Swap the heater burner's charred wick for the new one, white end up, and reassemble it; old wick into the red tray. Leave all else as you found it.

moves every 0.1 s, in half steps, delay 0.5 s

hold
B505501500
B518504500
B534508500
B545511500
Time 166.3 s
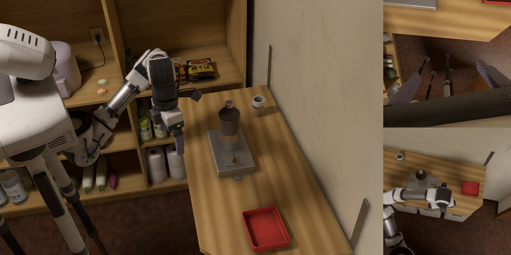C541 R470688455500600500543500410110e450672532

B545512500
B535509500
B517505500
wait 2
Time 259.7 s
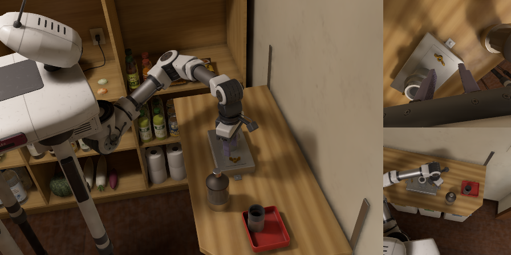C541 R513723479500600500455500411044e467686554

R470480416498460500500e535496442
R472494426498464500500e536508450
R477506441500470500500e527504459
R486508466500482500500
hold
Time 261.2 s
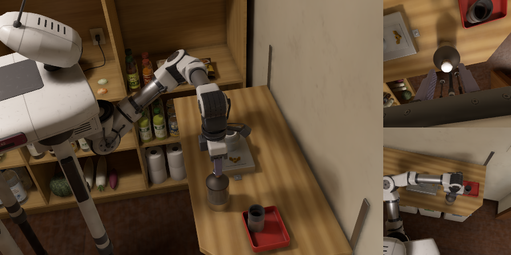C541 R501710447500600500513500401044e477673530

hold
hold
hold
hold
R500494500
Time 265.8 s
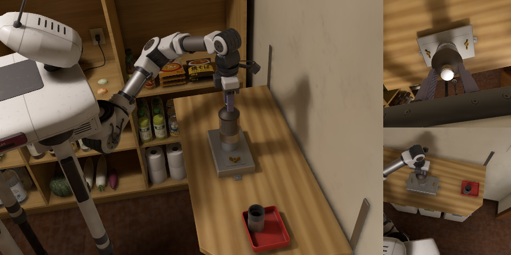C541 R514696502500600500513500401044e454675559

R416458496e448472516
R418476494e449480520
R442490495500498502500e464488516
R470498498
hold
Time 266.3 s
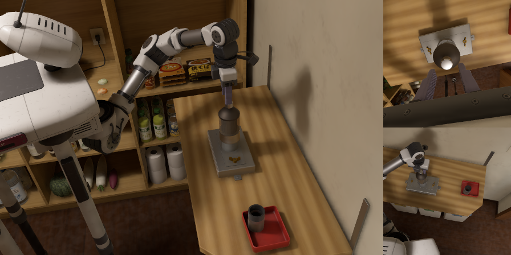C541 R511687502500600500513500401044e454671557

hold
hold
hold
hold
hold
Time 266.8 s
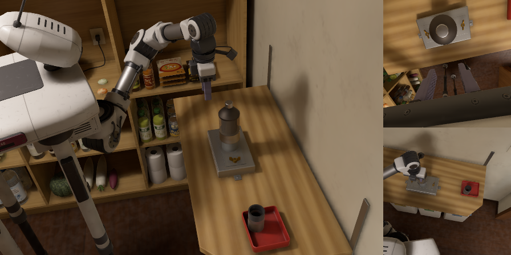C541 R496682501500600500513500401044e444667561

hold
hold
hold
hold
hold
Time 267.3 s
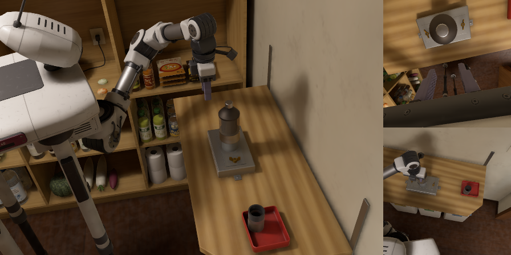C541 R496683501500600500513500401044e444667561

hold
hold
hold
hold
hold
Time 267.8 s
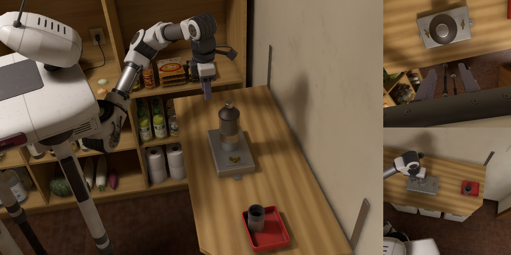C541 R496683501500600500513500401044e444667561

done
